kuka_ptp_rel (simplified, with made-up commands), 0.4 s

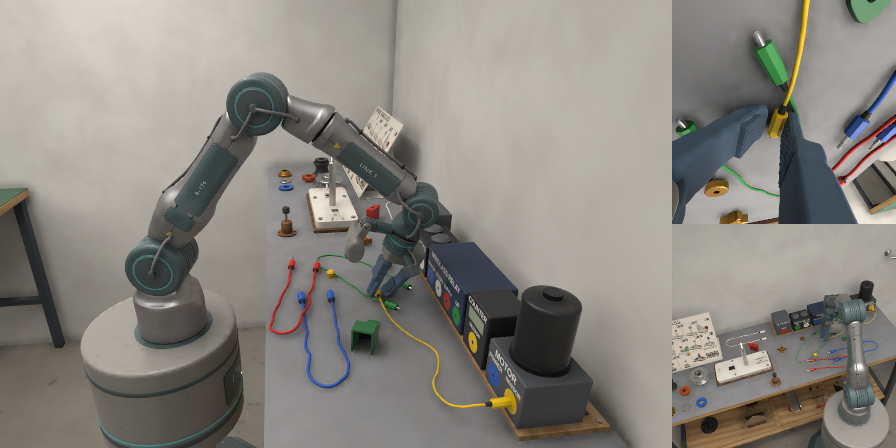R joints 1 29 99 11 72 -104, 499 40 16, -34 19 -92, -94 -16 31, 19. Torso joints 37. Base. Camera 425 -893 586, -2 92 -40, 100 2 0

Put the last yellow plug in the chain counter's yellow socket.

PTP_REL {A1 -0.04, A2 0.45, A3 -0.45, A4 -0.01, A5 0.44, A6 0.10}
GRIP(7.1)
